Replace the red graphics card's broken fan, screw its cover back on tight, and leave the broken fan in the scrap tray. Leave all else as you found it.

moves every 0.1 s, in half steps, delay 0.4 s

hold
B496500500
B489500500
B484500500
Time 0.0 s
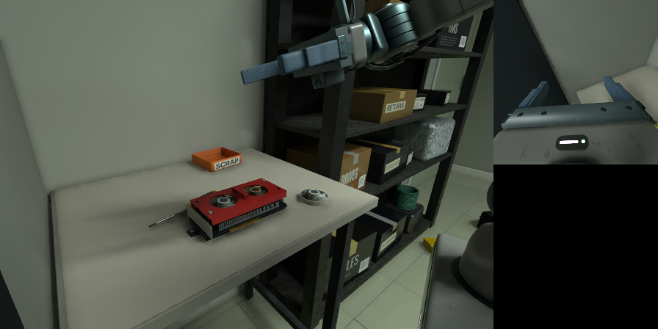C521 R507504338411523461463513592110e635459328

B487500500
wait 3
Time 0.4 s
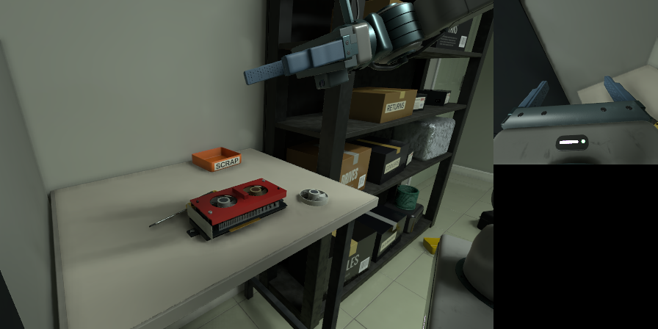C521 R509504336411523461463513592110e637459327

hold
hold
hold
R500506500e500506500
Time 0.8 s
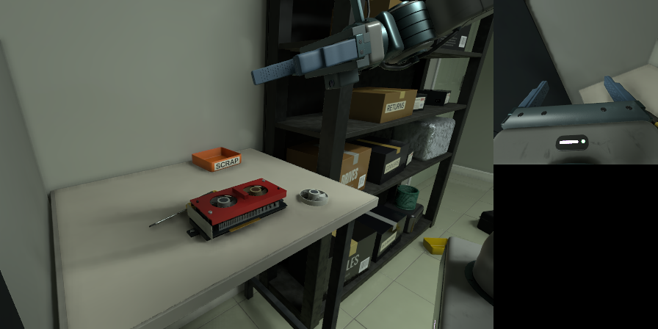C521 R511504334411523461464513592110e639459325

R500522500e500522500
R500538500e500538500
R500544500e500544500
R500542500e500544500
R500532500e502536500
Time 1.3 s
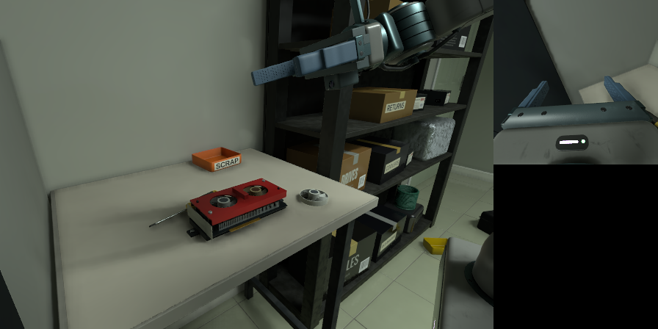C521 R511505334411523461463513592110e639459325

R500516500
hold
hold
hold
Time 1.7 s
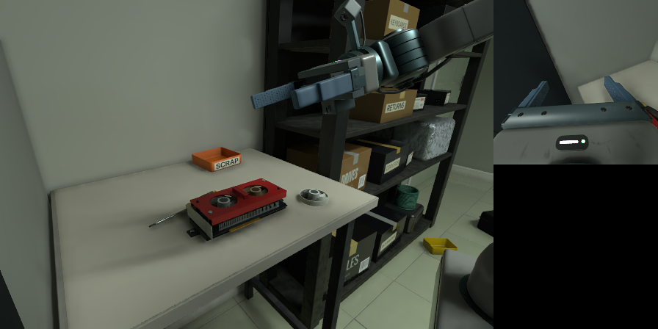C521 R511514334411523461463513592110e639468325

hold
R494498513501502494461
R487494526504502487460
R478490545507504479460
R469488560510504470478
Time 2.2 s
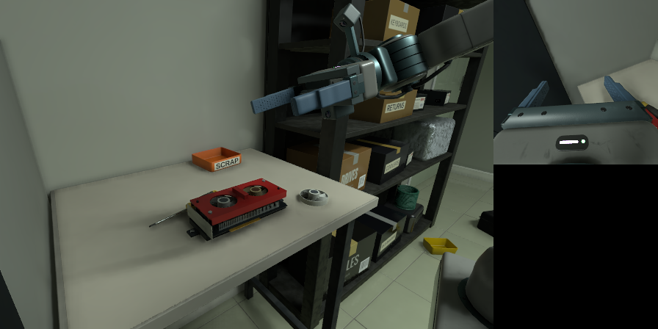C521 R511515334411523461463513592110e639470325

R462492579514504464500
R457502590515502458500
R458518594514498454500
R459534592514494454500
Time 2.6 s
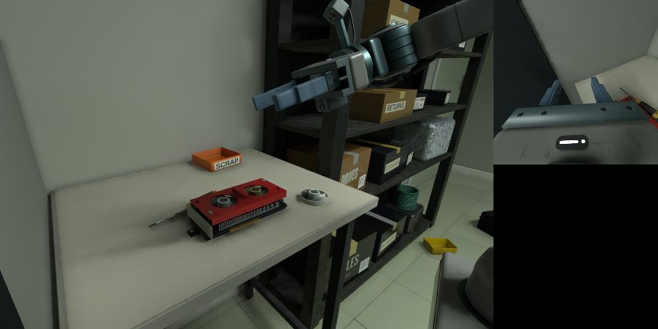C521 R509514339413532463466514593058e636469326

R463550587515488458500
R466562581513484462500
R471574572514480464500
R474580566514476468500
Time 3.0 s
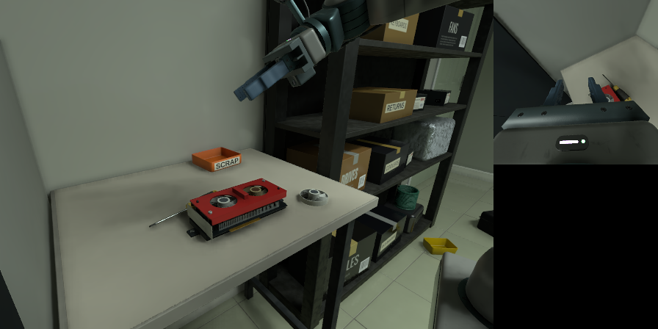C521 R500514357426559469471513595048e620469333

R476584562513474472500
R477586559513474474500
R479588555513474474500
R479588553515472476500
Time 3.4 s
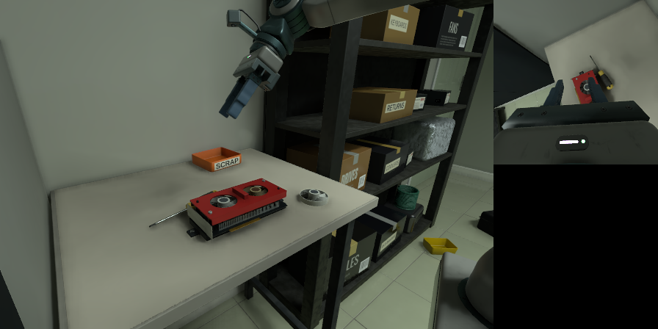C521 R493526374449581469464513593048e597473346

R479590553515472478500
R482588551516474480500
R485578540512478484500
R487564528509484489500
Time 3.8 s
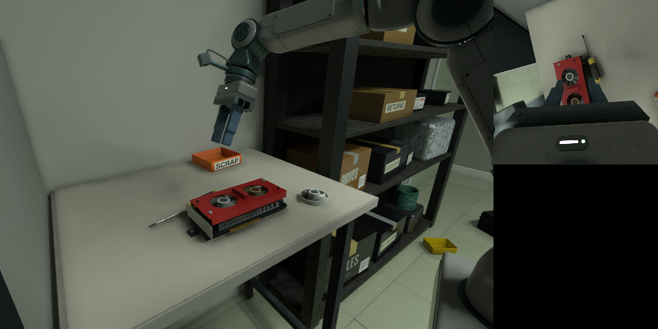C521 R488544386473592471450513586048e577484356

R494548513505490495500
R496534502504496498500
R500516498
hold
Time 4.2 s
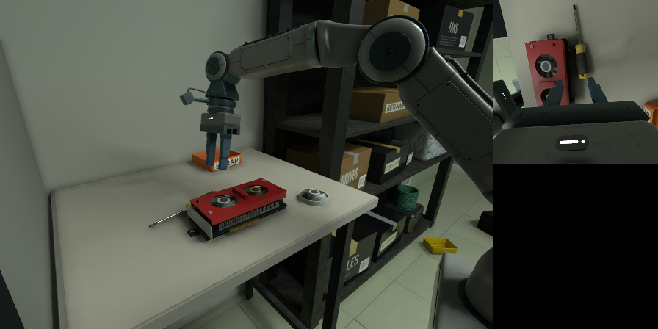C521 R484562397492597477436513576048e563498364

hold
hold
hold
hold
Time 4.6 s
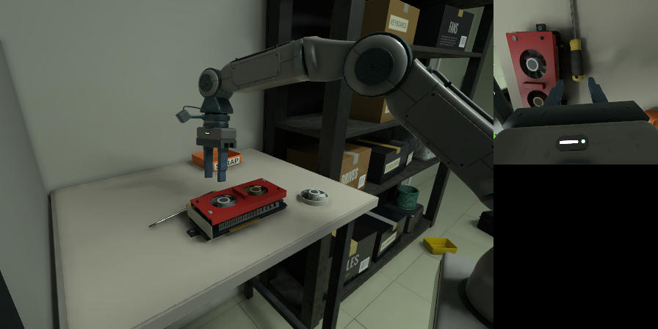C521 R482570398496598480433513574048e559502365

hold
R496516497500500502500
R491536493502498502500
R491556489502498502500
R491562489502498502500
R495552491
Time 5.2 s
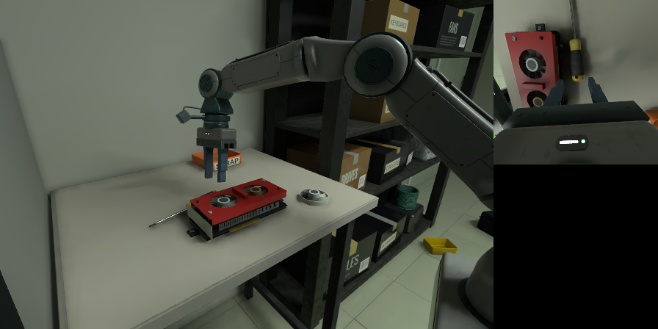C521 R482570398495598480434512574048e559502364

R497536492
R499518496
hold
hold
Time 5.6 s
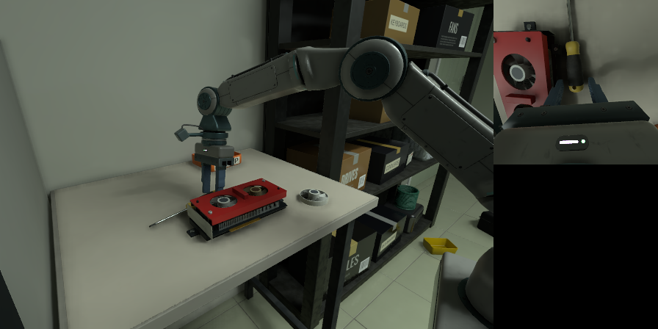C521 R480581396494598481433510573048e557503364

R500508498
R500512498
R499518496
R500500500
hold
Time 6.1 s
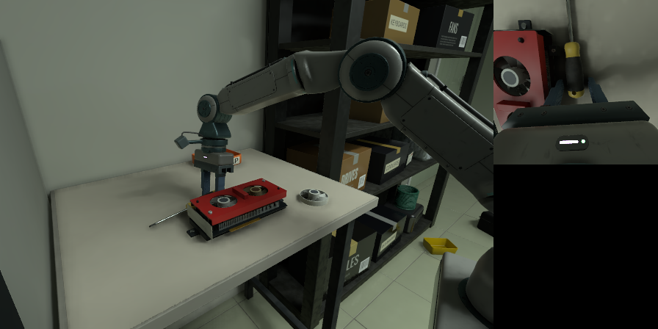C521 R480584396494598482432510573047e557504364

hold
hold
hold
hold
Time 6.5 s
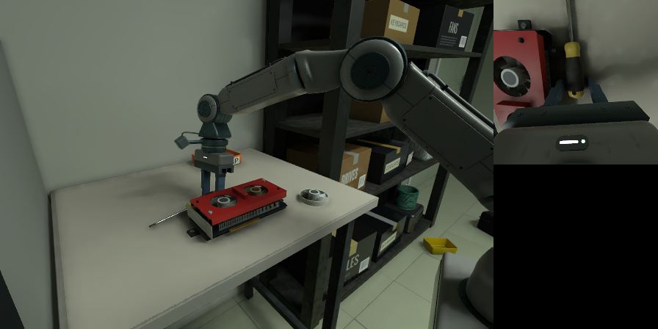C521 R480584396494598482432509573048e557504363

R502500498498500500491
R502500498498500500460
R502500498500500498460
R500500500500500498490
R500500500500500500490
R500500500500500500490
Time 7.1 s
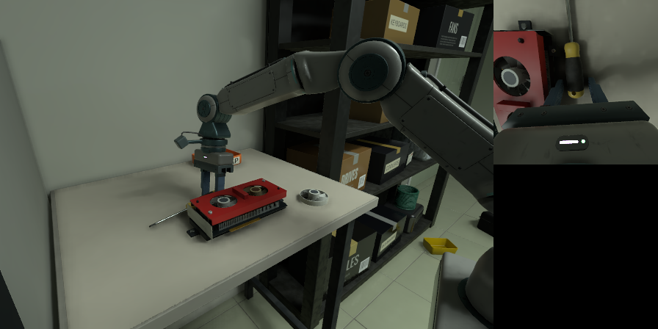C521 R480584395494598481432510573043e557504364

hold
hold
hold
hold
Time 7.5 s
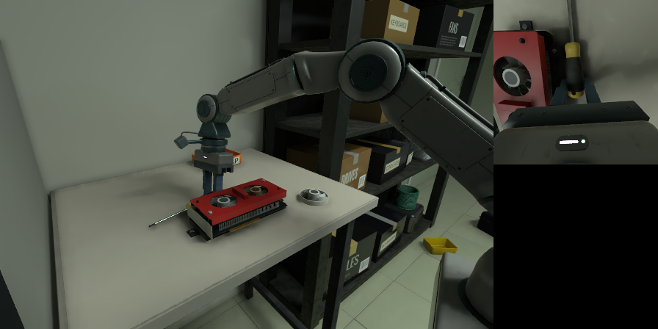C521 R480584395495598481433511573031e557504364

R500482500
R500460500
R500428500
R500408500500498502500
R499408494498488502500
R500428488498474500500
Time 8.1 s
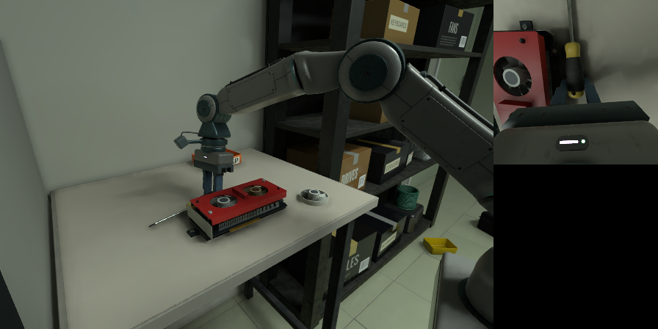C521 R480583395495598481433511573031e557504364

R501460480498460500500
R503486473500448500500
R502498469498442500500
R502500469498442500500
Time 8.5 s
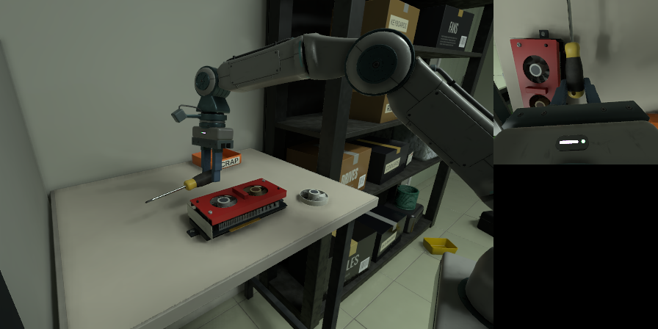C521 R480566395495598481430510571031e559501362

R502498471498442502500
R502498469498442502500
R502500469498442500500
R502500471498442500500
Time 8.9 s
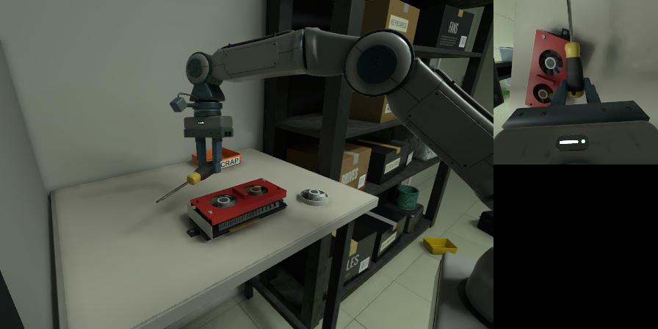C521 R481562390502598480410511542031e558502362

R502498471498442500500
R502498471498442500500
R502498471500442500500
R500498472500442500500
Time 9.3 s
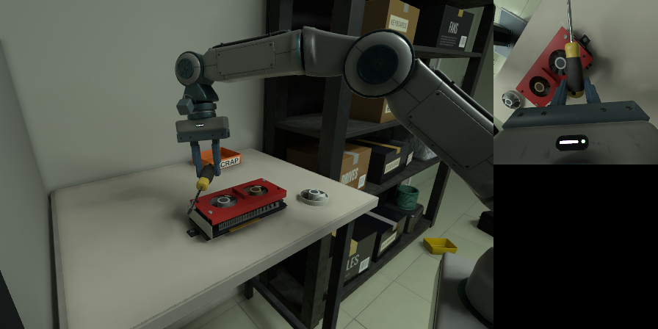C521 R481562383510598483401510501031e557502360

R500498472498442500500
R501500474498442500500
R501498474498442500500
R500498472498442500500
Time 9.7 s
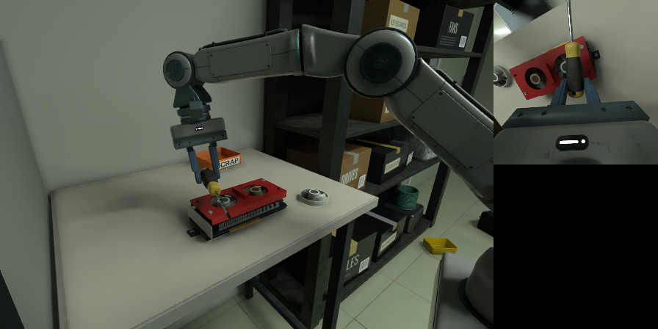C521 R482562378516598488409510460031e556502357

R500498472498442500500
R500498472500442500500
R500498472500442500500
R498500472500442498500
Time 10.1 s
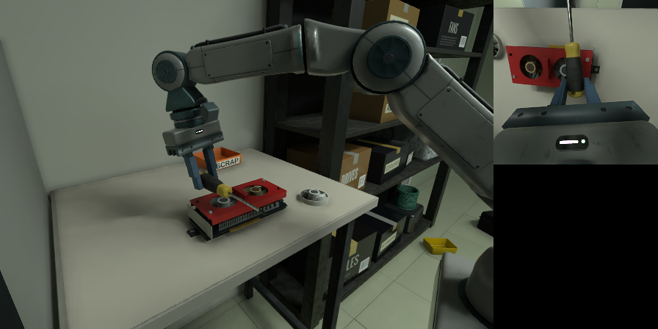C521 R482562372520598496434510426031e556501354

R499498474498442498500
R498500472498442500500
R500498472500442500500
R498498472500442500500
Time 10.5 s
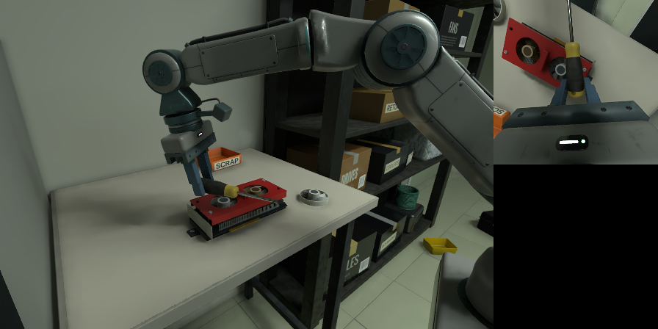C521 R482562366519598505471510405031e557498351

R498498472500442500500
R498498472498442500500
R498498472498442500500
R496500472500442498500
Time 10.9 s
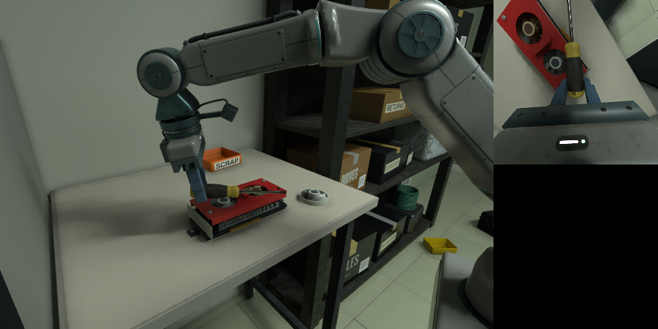C521 R481562360516598512513510401031e559495348

R498498470500442498500
R498498470500442500500
R496498472500442500500
R496498470500440500500
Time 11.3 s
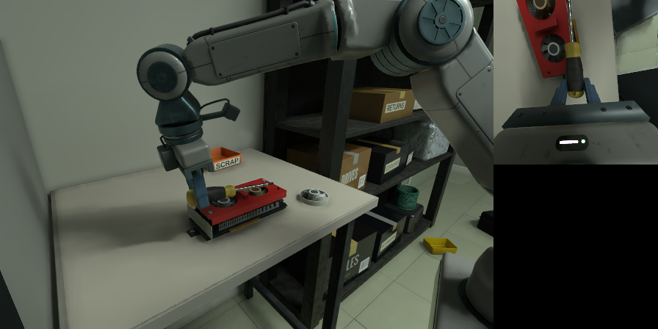C521 R481562354509598517553510416031e563492347

R496498468500440500500
R498498470500442500500
R498498470500442500500
R498498468500442500500
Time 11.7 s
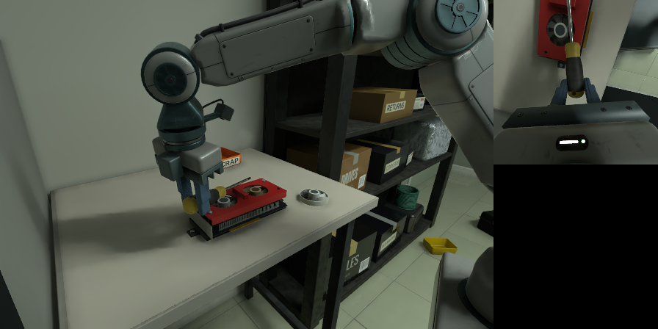C521 R480562348501598520583510445031e566489346

R498498468500442500500
R498500468500442500500
R498498470498444500500
R498498470500446500500e506500517
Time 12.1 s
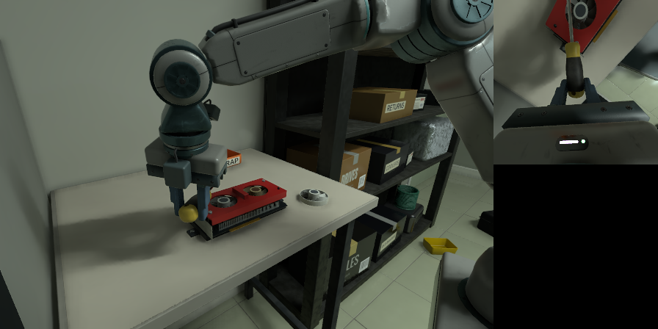C521 R479562342492598519598510485031e569487346

R496498472500450500500e504502518
R499504476500456500500
R500520482500468500500
R501540490500480500500
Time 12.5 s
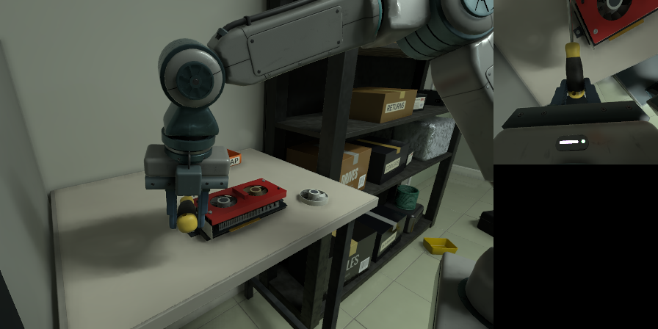C521 R479562335486598514596510527031e571486348

R499554494500488500500
R502558498
R502558500
R500556500
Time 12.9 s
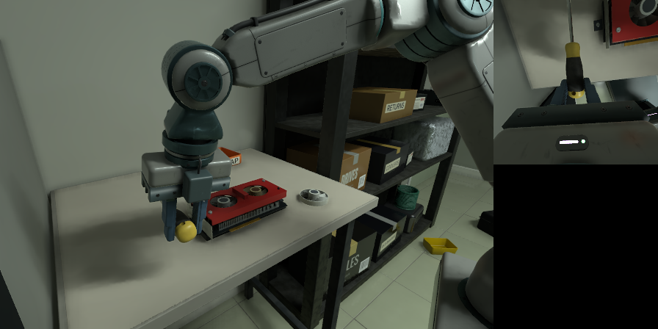C521 R479563330482598509583510555031e571487350

R500546500
R502534500
R502518500
R500504500
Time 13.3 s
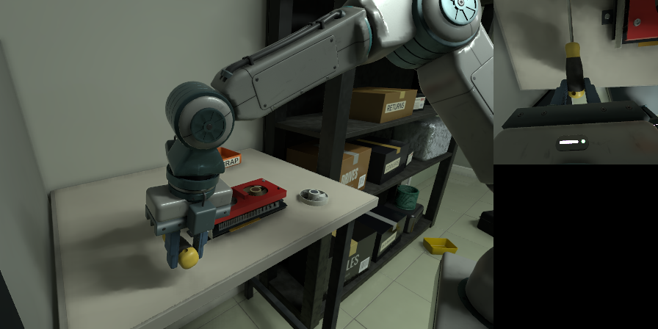C521 R479575329482598508579510560031e568489352

hold
hold
hold
hold
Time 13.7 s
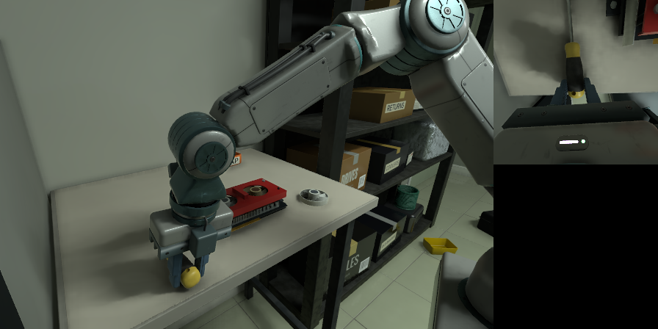C521 R479583329482598508580510560031e565491352

R500500500
R500506500
R500510500
R500510500
R500498500
hold
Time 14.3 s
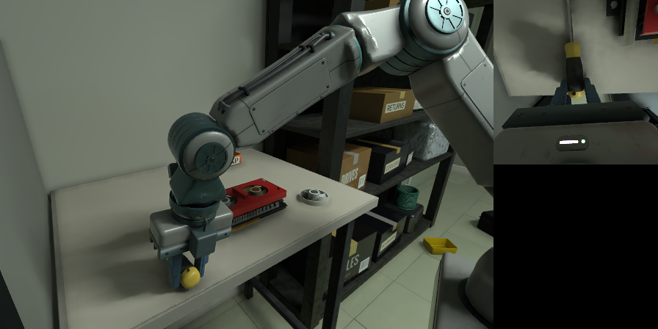C521 R479583329482598508580510560031e565491352

hold
hold
hold
hold
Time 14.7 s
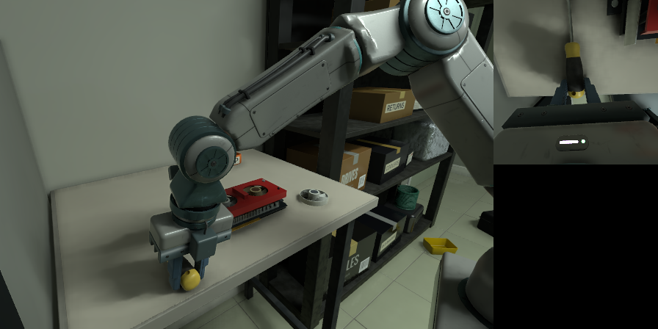C521 R479584329481598508580510560031e565491352

R500500502500500500514
R500498502
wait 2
R500500500502500502503
R500500502507500505500
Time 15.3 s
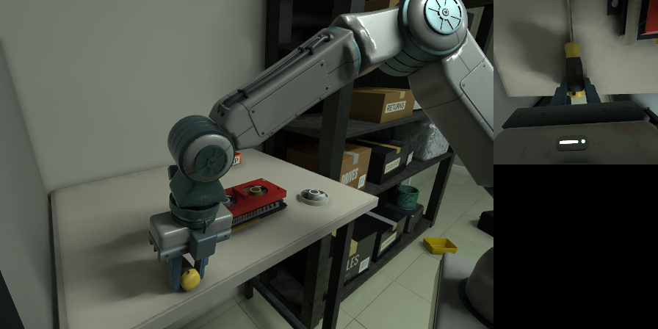C521 R478584329482598508580510560044e565492352

R500498502513502508500
R498498502520502514500
R497496504528504517500
R499496506533504520500
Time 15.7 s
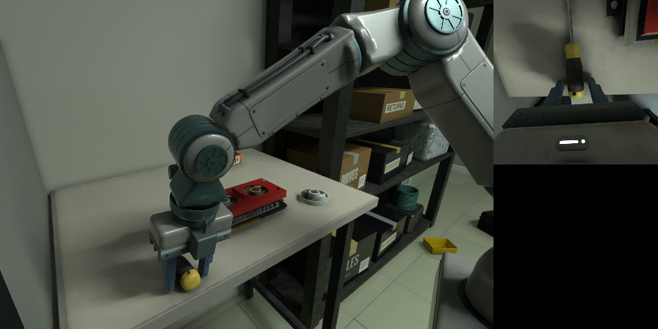C521 R478584329481598509580510560048e565491352

R499494504533502522500
R497494506533502522500
R497496506535502520500
R497496506535504520500
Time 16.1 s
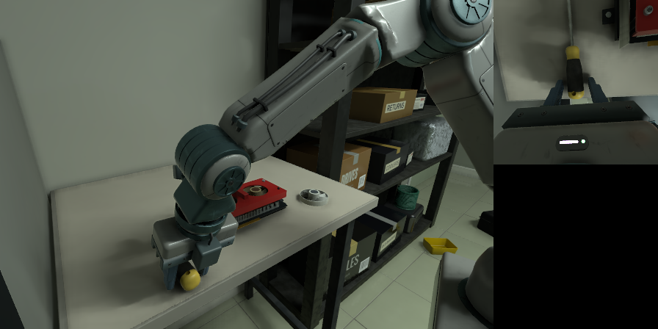C521 R478584330473594522580509560048e567488345

R499496504535504522500
R499496504535502522500
R499498504533500522500
R499498504533502520500
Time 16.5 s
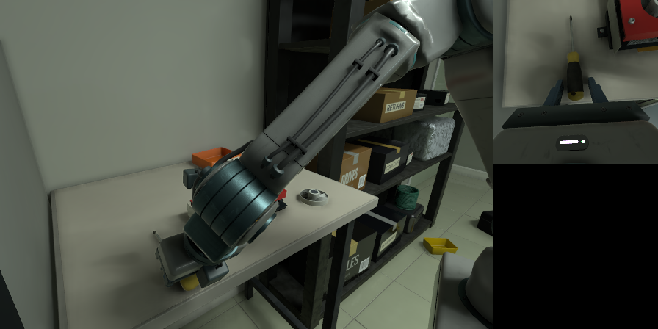C521 R477583331459579546580506560048e568486335

R496498502535502522500
R496498502535500522500
R499498504533500522500
R501498504533502520500
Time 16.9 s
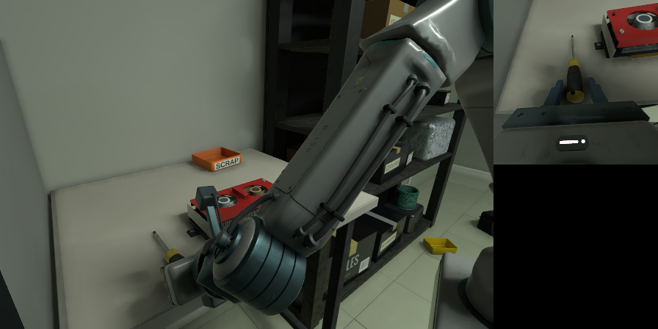C521 R477582332449558563580505560048e565488325

R500500502533502520500
R498500502531500518500
R498500502524500515500
R500500500517500510500
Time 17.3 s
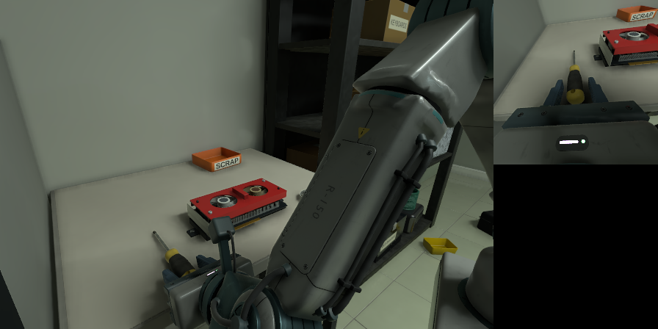C521 R477581332443536574580503560048e560494317

R500500502511500507500
R500500502506500503500
R500500502
hold
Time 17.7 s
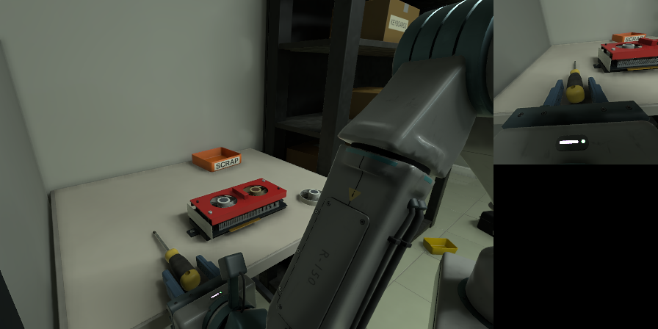C521 R476582333440511580580501560048e554502310

hold
hold
hold
hold
R500500500500500500490
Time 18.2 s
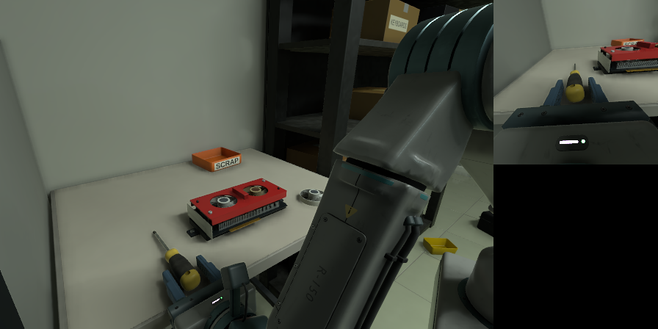C521 R476582333440506580580500560048e552504309

hold
R500500502
hold
R502500502500500500462
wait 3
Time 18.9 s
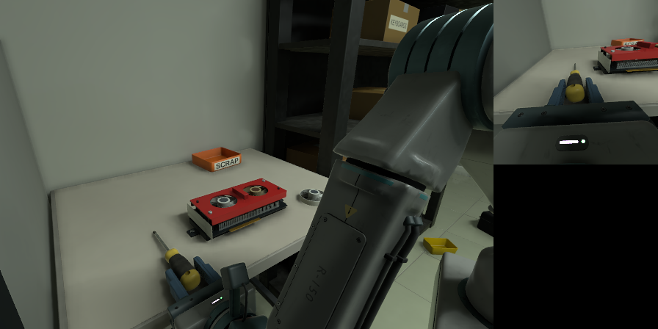C521 R476582333440506580580500560038e552504309

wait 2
R500482500
R500460502498502500500
R503434506494506497500
R505422511489512493500e544446531
R508422517483518490500
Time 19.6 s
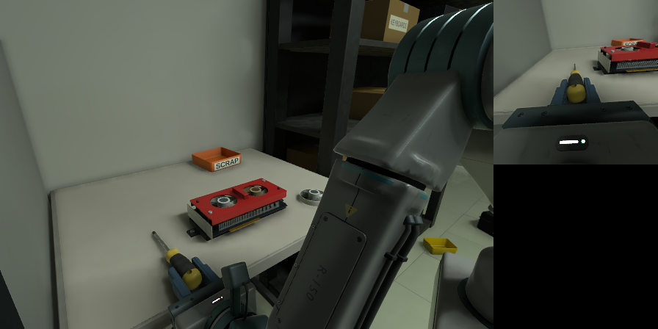C521 R476582333440506580580500560031e552504309

R509430521478522487500
R511438523474524485500
R511440523474524487500
R513440523472524489500
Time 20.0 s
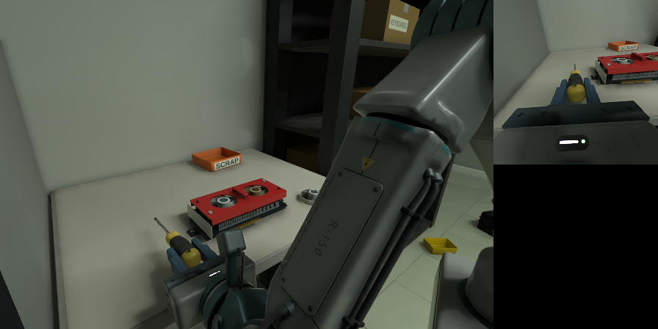C521 R477570334444512582582500557031e559496312

R511442521472524489500
R511444521473524491500
R510448519473524491500
R512450519473524493500
